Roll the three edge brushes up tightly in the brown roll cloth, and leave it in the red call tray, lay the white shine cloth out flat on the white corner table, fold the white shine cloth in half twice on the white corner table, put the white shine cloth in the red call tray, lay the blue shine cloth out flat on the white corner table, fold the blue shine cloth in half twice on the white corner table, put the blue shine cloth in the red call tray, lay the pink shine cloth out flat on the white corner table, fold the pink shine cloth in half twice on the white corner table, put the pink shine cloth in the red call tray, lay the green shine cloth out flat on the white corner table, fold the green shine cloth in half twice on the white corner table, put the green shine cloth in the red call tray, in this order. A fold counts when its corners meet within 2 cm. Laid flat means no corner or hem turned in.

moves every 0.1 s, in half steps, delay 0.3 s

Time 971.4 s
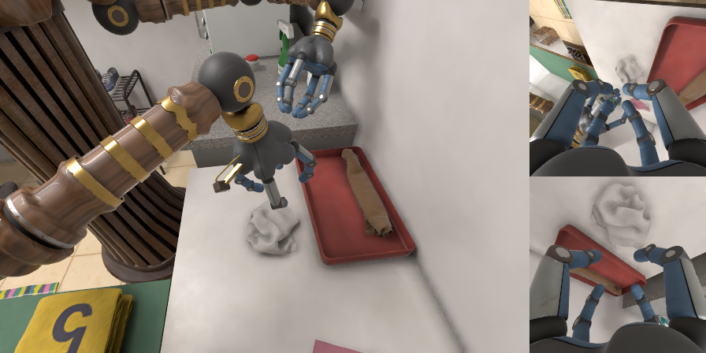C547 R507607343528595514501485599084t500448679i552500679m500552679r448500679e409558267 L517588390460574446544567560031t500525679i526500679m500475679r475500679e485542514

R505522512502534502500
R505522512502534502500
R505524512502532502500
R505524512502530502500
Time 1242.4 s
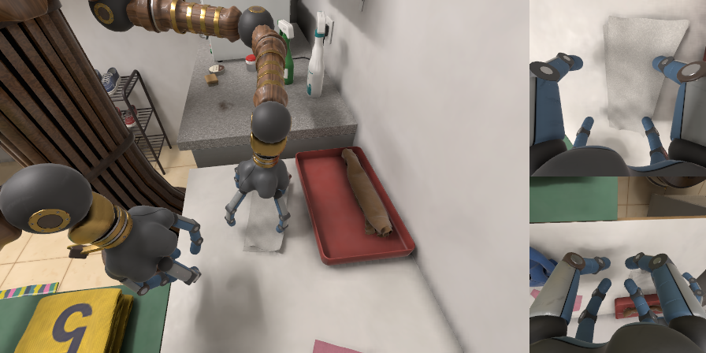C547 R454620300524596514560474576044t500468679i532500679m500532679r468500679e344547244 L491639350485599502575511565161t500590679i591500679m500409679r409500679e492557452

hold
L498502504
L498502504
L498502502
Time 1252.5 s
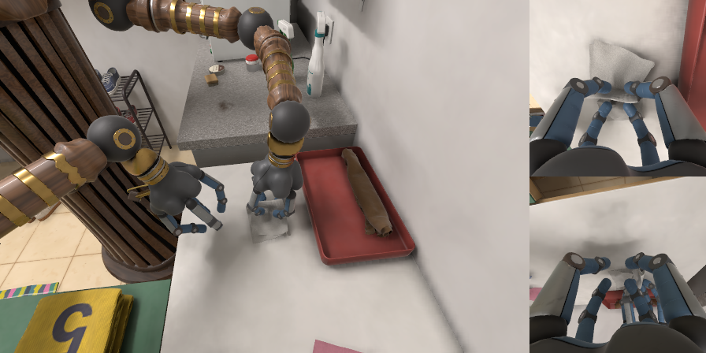C547 R463628336541591500567470567044t500468679i532500679m500532679r468500679e378560251 L499638349483599501575512564040t500530679i529500679m500470679r471500679e491557450

R516514545498504494500
R511510533
R504504520
R501500508e508496503
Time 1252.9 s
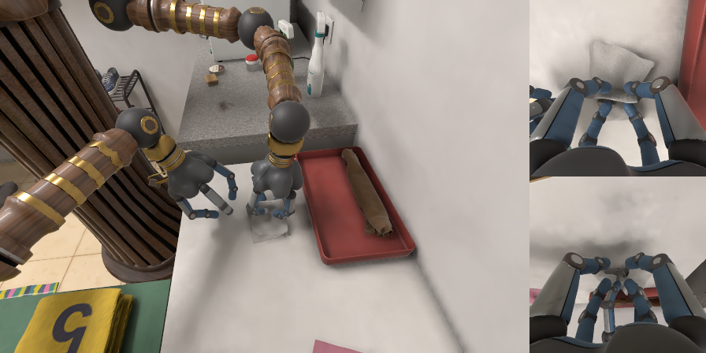C547 R468633348544590497568468566044t500468679i532500679m500532679r468500679e391567258 L499638349483599501575512564040t500530679i529500679m500470679r471500679e491557450

hold
hold
Lt500498500i497500500m500503500r504500500
L500498502t500492500i491500500m500508500r506500500
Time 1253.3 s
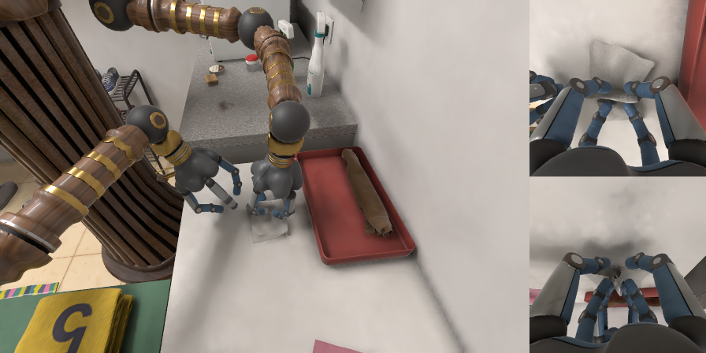C547 R470634351545589497568468565044t500468679i532500679m500532679r468500679e394567260 L499638349483599501575512564040t500530679i529500679m500470679r471500679e491556450

L502498502t500489500i494500499m500510500
L502498502t500495500i494500499m500505500r506500499
L502498504t500496500i495500499m500505499r506500499
L502498504t500496498i491500497m500508496r509500496
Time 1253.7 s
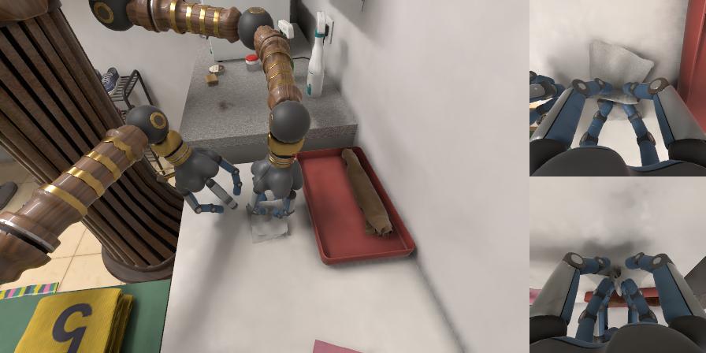C547 R470634351545589497568468565044t500468679i532500679m500532679r468500679e394567260 L500638349483599501575513564027t500523679i524500679m500476679r475500679e491557450

L502498502t500489494i483500491m500516491r516500491
Lt500485491i478500487m500521487r521500487
L500500502t500490495i485499492m500515492r515500492
Lt500491495i484498491m502515491r516502491
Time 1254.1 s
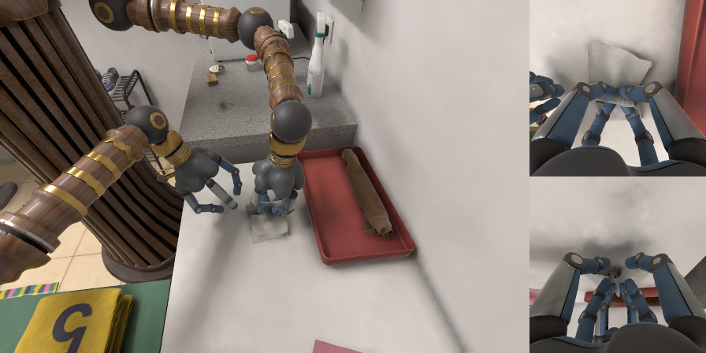C547 R470634351545589497568468565044t500468679i532500679m500532679r468500679e394567260 L501638349483599501575513564011t500516677i515501676m500485676r485500676e491557450

Lt500489493i481497487m502518488r519502488
Lt500487492i480497486m502520487r521502487
hold
hold
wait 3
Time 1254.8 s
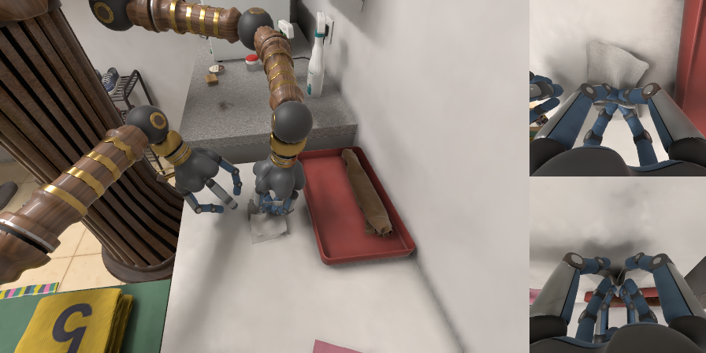C547 R470634351545589497568468565044t500468679i532500679m500532679r468500679e394567260 L501638349483599501575513564005t500513675i512503675m498488674r487498675e491557450

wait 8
R498496502 L498494502
R496494502 L498490502
R496492502 L498486502
R496492502 L498484502
R496490502 L500482502
R496488500 L500480504
R496486500 L498478504
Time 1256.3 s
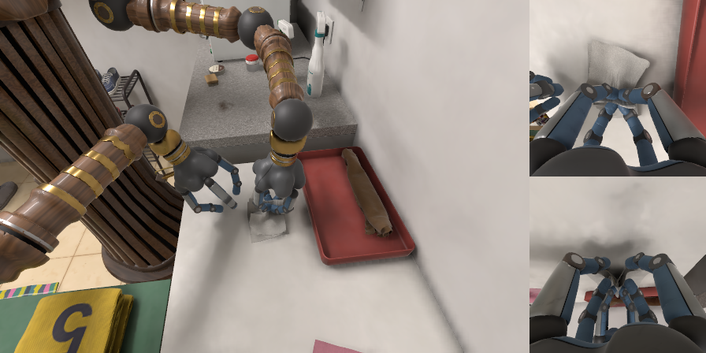C547 R469633351545589497568468565044t500468679i532500679m500532679r468500679e394566259 L501636349483599501575513564005t500513675i512503675m498488674r487498675e491556450

R496484502 L498474502
R496480504 L498470502
R494478504 L498468502e501478492
R494474504 L498464502
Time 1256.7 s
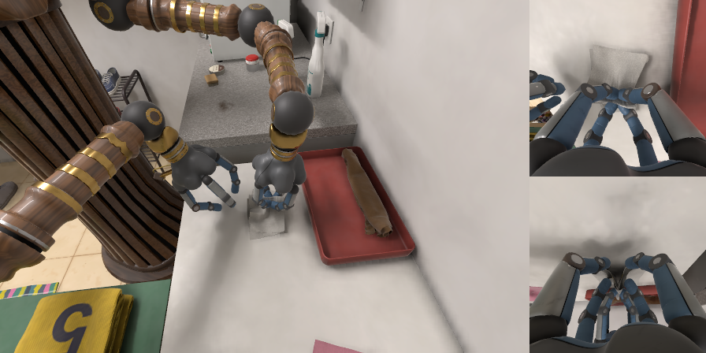C547 R468630351545589497568468565044t500468679i532500679m500532679r468500679e394565259 L501632349483599501575513565005t500513675i512503675m498488674r487498675e492554451

R496472502 L498460502
R496472502 L498460502
R496472502 L498462502
R494474502 L500464502
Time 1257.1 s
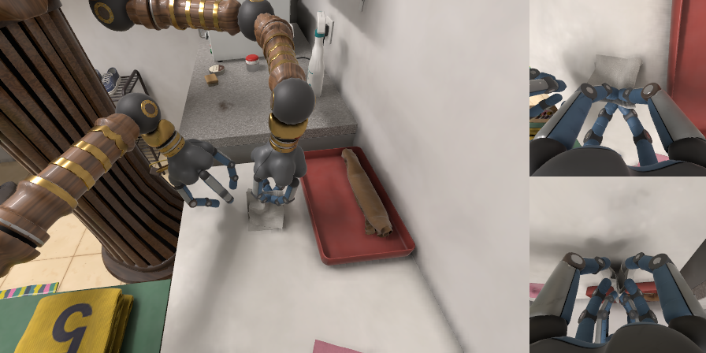C547 R468625351545589497568467565044t500468679i532500679m500532679r468500679e394562259 L501625349483599501575512564005t500513675i512503675m498488674r487498675e492549451

R494474504e506480502 L500466502
R496478504 L498470504
R496482504 L498474504
R498486502 L498482502
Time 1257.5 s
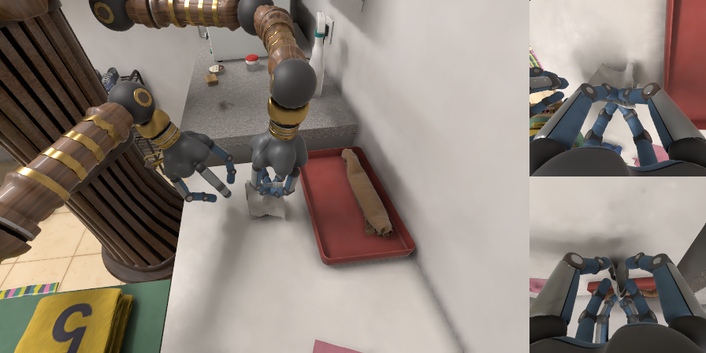C547 R467620351545589497568468565044t500468679i532500679m500532679r468500679e395559258 L501617349483599501575513564005t500513675i512503675m498488674r487498675e492545451

R498490502 L498488500
L498494502
R498498502
hold
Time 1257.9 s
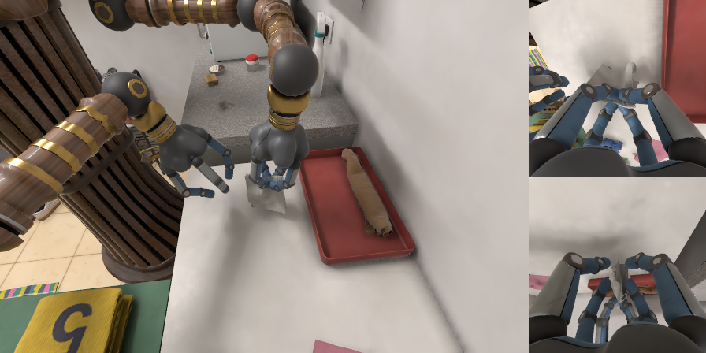C547 R467616352545589497568468565044t500468679i532500679m500532679r468500679e395557258 L501612349483599501575513564005t500513675i512503675m498488674r487498675e492544451

hold
hold
hold
hold
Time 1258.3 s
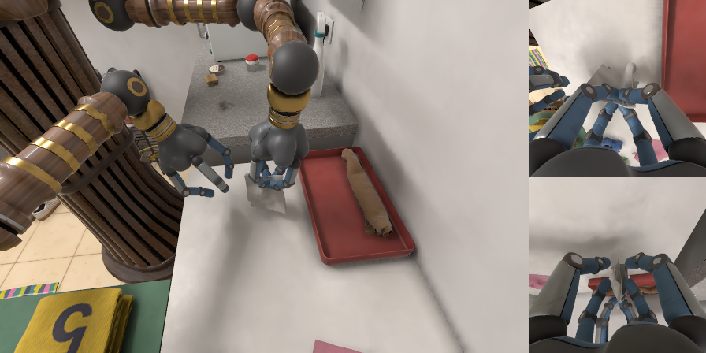C547 R466616351545589497568468565044t500468679i532500679m500532679r468500679e395557258 L501612349483599501575513564005t500513675i512503675m498488674r487498675e492544451

R502494504498500496500t500506500i494500500m500495500r506500500 L500488502
R506490504497500492500 L504478504e499488492
R510486503499500490500t500506500i494500500m500495500r506500500 L506470504e499484492
R514484503499500488500t500502499i497500499m500497499r504500499 L506466504e498482496
R516482503499500484500t500506497i491500496m500491496r509500496 L506462504
R516480503499500484500t500501500i499500500m500498500r501500500 L508456505
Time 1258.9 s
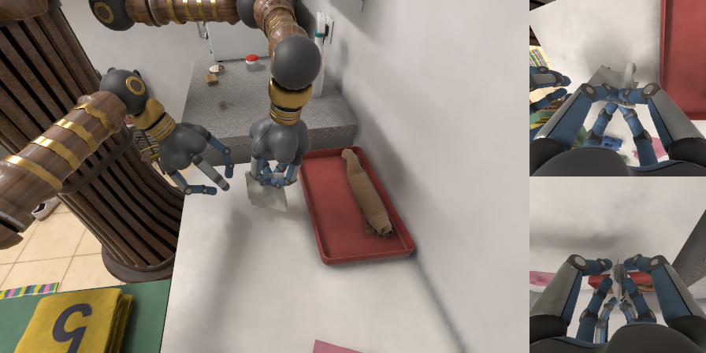C547 R468614352549587496567465566034t500474679i527500679m500528679r474500679e395556258 L502608349483599501575512565005t500513675i512503675m498488674r487498675e492541451

R520474502499500482500e496496500 L510450503
R520476504496500480500e500496502 L510452503
R520476504496500480500e500502500 L510450503
R521478506498500480500e500508500 L510452505
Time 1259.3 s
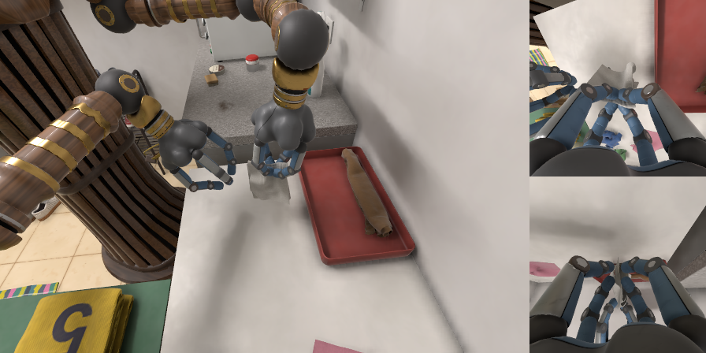C547 R473610352559580495562458566028t500476679i523500678m500524678r477500678e395557258 L504599349483599501575513564005t500513675i512503675m498488674r487498675e492536451

R522476504498500480500 L510450505
R520476504498500480500 L508452503
R520476504498500480500 L508456503
R518478503498500480500 L508460503
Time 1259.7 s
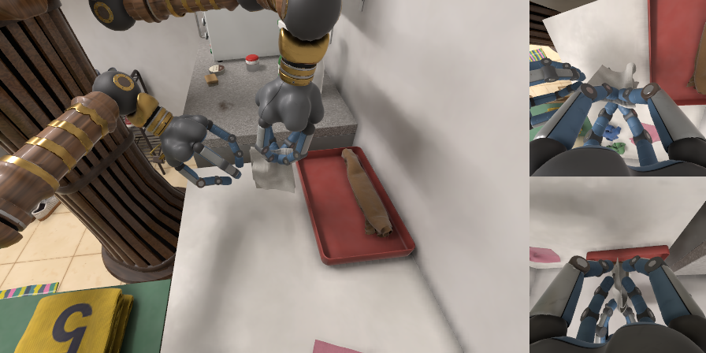C547 R478605352570571494556450567029t500476679i525500679m500525679r476500679e395557258 L507588350483599501575513564005t500513675i512503675m498488674r487498675e491530450

R516480503499500482500 L506466504
R516482503499500484500 L504472504
R514486505499500488500 L502480504
R510488503497500490500 L500486504
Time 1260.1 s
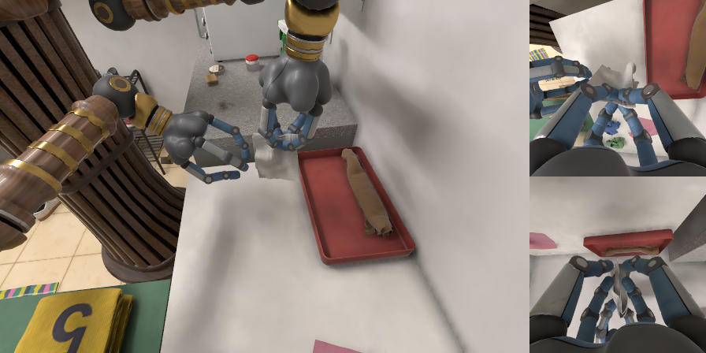C547 R483600352580560494548444567029t500476679i525500679m500525679r476500679e395559259 L509580350483599501575513565005t500513675i512503675m498488674r487498675e491526448

R506490504497500492500
R504494504500500494500
R500496502e498500500
Re500492500 L500498502
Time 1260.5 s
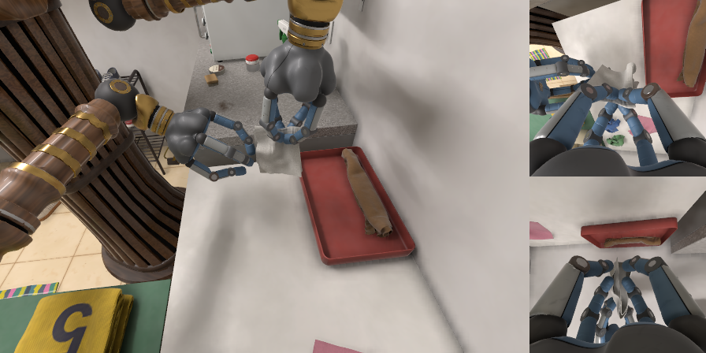C547 R486597352584554493544441568029t500476679i525500679m500525679r476500679e395561259 L509577350483599501575513564005t500513675i512503675m498488674r487498675e490525448

hold
hold
hold
hold
